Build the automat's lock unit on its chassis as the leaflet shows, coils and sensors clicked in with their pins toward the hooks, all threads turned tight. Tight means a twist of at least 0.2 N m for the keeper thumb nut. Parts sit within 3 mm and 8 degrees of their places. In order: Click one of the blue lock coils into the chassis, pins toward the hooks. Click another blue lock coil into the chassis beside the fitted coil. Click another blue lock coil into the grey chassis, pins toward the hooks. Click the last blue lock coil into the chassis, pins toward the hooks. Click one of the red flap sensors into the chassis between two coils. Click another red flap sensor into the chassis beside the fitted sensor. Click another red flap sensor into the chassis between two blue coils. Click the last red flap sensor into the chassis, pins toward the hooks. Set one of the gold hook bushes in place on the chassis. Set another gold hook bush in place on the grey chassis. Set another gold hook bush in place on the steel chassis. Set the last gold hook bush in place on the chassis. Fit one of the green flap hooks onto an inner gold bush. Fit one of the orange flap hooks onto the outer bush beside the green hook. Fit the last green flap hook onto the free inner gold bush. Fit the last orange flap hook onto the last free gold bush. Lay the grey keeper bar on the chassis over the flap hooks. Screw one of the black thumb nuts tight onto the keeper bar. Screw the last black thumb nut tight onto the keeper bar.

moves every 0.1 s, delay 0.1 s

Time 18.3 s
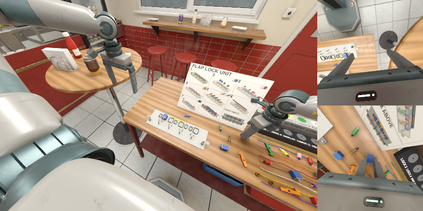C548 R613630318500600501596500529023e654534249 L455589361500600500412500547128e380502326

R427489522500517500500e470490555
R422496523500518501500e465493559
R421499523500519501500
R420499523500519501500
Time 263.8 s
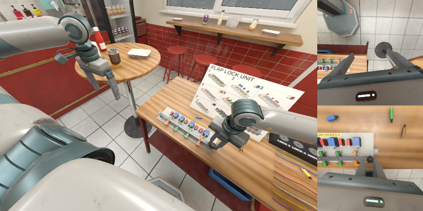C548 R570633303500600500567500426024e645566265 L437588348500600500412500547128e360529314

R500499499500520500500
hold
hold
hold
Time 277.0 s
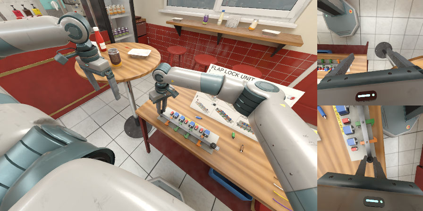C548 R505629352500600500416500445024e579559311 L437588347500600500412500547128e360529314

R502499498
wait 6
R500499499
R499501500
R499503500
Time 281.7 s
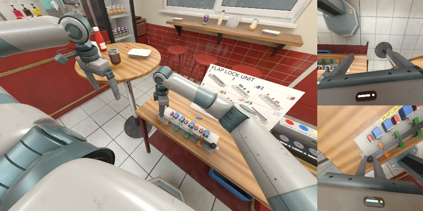C548 R505633353500600500502500400024e575583307 L438588347500600500412500547128e361529314

hold
hold
hold
R500499499500475500511e507468508
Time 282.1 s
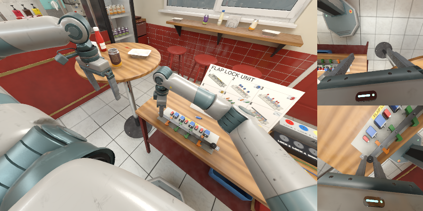C548 R505633353500600500494500400024e575584307 L438588347500600500412500547128e361529314

R501499498500451500500e512449511
R501498499500432500500
R501499498500426500500
R500499499500424500500
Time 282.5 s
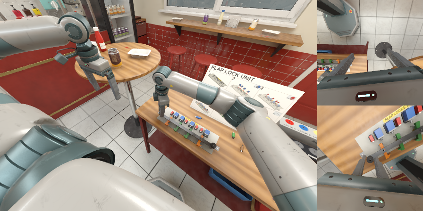C548 R505632353500600500541500409035e578570310 L437588347500600500412500547128e360528314

R501499499500424500500
R500499499500424500500
R501498499500424500500
R500499498500424501500
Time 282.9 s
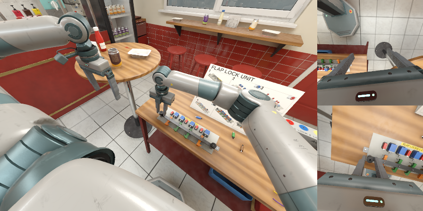C548 R505632353500600500595500469035e578566310 L437588347500600500412500547128e360528314

R500499498500424501500
R501499499500424500500
R501498499500424500500
R500498499500424500500
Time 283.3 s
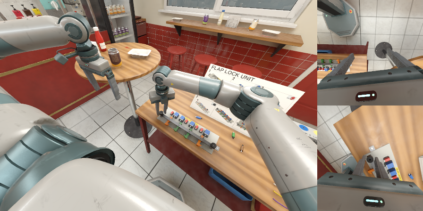C548 R505632353500600500581500558035e579563310 L437588347500600500412500547128e360528314

R500499498500424500500
R500499499500424500500
R500499498500424500500
R500499499500424501500
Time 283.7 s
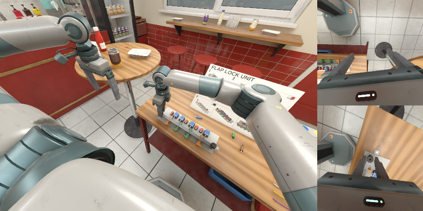C548 R505632353500600500522500597035e579561311 L437588347500600500412500547128e360528314

R501499498500423501500
R501499499500423500500
R501498499500424500500
R500498499500424500500
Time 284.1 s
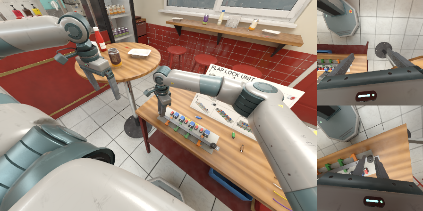C548 R505632353500600500434500575035e579559311 L437588347500600500412500547128e360528314

R500498499500424500500
R500499498500424500500
R501499498500424500500
R501499498500426500500
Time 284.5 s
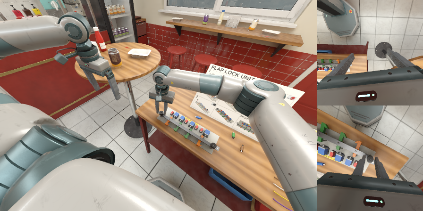C548 R505632353500600500401500513035e579558311 L437588347500600500412500547128e360528314

R501499499500445500500
R500499499500467500465
hold
hold
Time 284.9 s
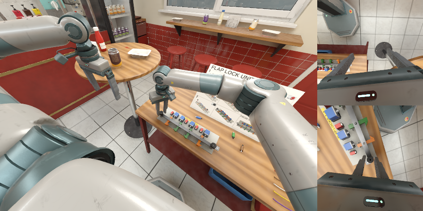C548 R505632353500600500410500457026e579557311 L437588347500600500412500547128e360528314

hold
hold
hold
R501499499501524500500
R501499499501547500500
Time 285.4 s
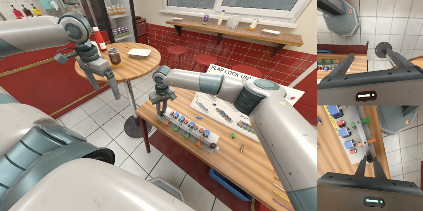C548 R505632353500600500410500455025e579557311 L437588347500600500412500547128e360528314

R501499499501567500500
R501499499500575500500e498508500
R501499499500577500500
R501499499500578500500
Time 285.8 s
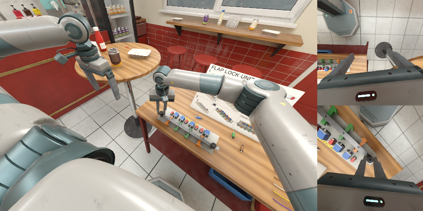C548 R505632353500600500402500522025e579559311 L437588347500600500412500547128e360529314

R501499499500578499500
R501499499500578500500
R501499499500578500500
R501499499500578500500
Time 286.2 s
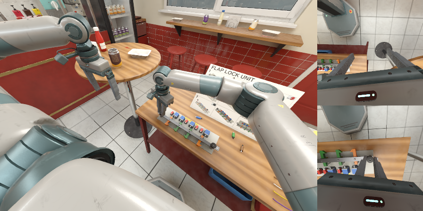C548 R505632353500600500462500592025e579561311 L437588347500600500412500547128e360529314

R501499499500578500500
R501499498500578500500
R501499498499578500500
R501499498499578500500
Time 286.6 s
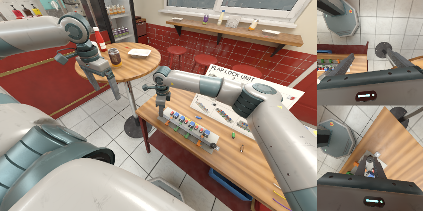C548 R505632353500600500544500590025e579562310 L438588347500600500412500547128e360529314

R501499498499578500500
R501499498500578500500
R501499498500578500500e498510499
R501499498500578501500
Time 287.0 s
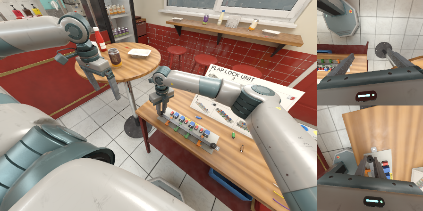C548 R505633353500600500593500536025e579564310 L438588347500600500412500547128e361529314

R501499498500578501500
R501499498500578501500
R501499498500577501500
R500499498500577501500
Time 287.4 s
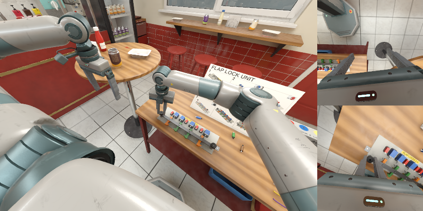C548 R505632353500600500589500454025e579566310 L438588347500600500412500547128e361528313

R500499498500578500500
R500499498500578500500
R500499498500577500500
R500499498500559500500
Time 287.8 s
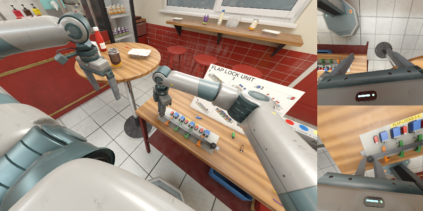C548 R505632353500600500524500403025e578569310 L437588347500600500412500547128e360528313

R500499498500536500500
hold
hold
hold
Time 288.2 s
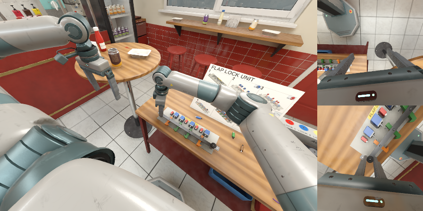C548 R505632353500600500483500402025e578571309 L437588347500600500412500547128e360529313

hold
R501499499500476500510
R500499499500453500500
R501499499500433500500e499495501
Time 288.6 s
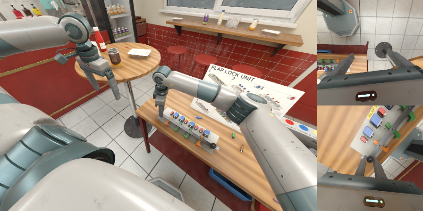C548 R505633353500600500493500400035e578570310 L437588347500600500412500547128e360529313

R500499499500426500500
R501499498500424501500
R501499499500423501500
R501499499500423501500
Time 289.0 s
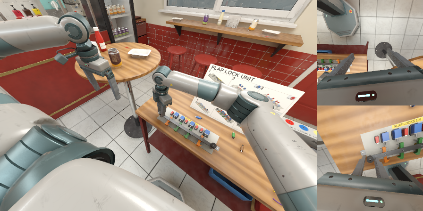C548 R505633353500600500573500432035e578567310 L437588347500600500412500547128e360529314

R500499499501423500500
R500499498501423500500
R500499498501423500500
R501498499500423500500
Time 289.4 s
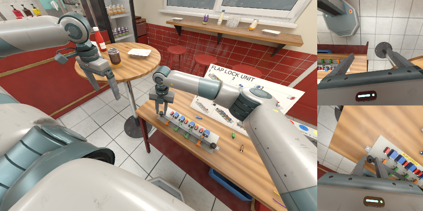C548 R505633353500600500600500499035e579564310 L437588347500600500412500547128e360529314

R501499499500423500500
R501499499500422500500
R500499499500422500500
R500498499500422500500
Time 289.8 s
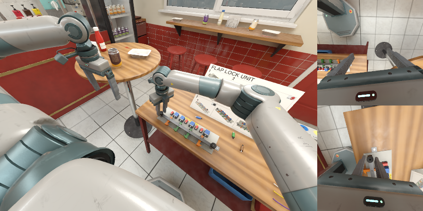C548 R505633353500600500567500574035e579562311 L437588347500600500412500547128e360528314

R500498498500423500500
R500499498500423500500
R501499498500423500500
R501499499500423500500
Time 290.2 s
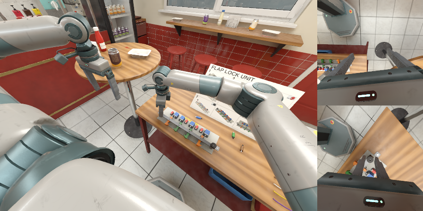C548 R505633353500600500479500598035e579560311 L437588347500600500412500547128e360529314

R501499499500423500500
R500499499500423500500
R500499499500423500500
R500499498500423500500
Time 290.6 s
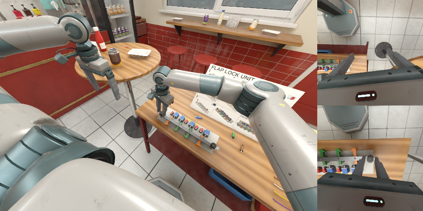C548 R505632353500600500419500558035e579559311 L437588347500600500412500547128e360529314

R500499498500422500500
R501499498500422500500
R501499499500422500500
R500499499500424500500
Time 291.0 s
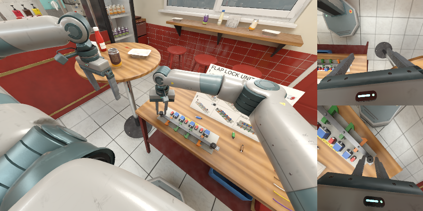C548 R505633353500600500403500477035e579557311 L437588347500600500412500547128e360529314

R500498499500440500500
R500498499501463500464
R500498499501483500500
hold
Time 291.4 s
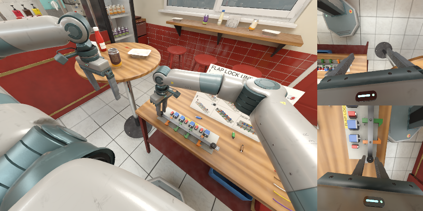C548 R505632353500600500435500424024e579557311 L437588347500600500412500547128e360529314

hold
R501499498
hold
hold
R501499498500523500500
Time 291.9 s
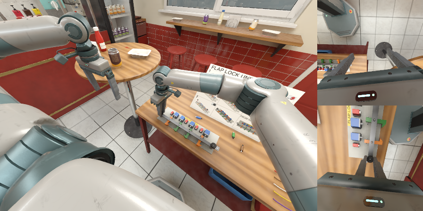C548 R505632353500600500436500423024e579557311 L437588347500600500412500547128e360528313

R501500498500547500500e496507501
R501500498500567500500
R501500498500574500500
R501500498500577500500
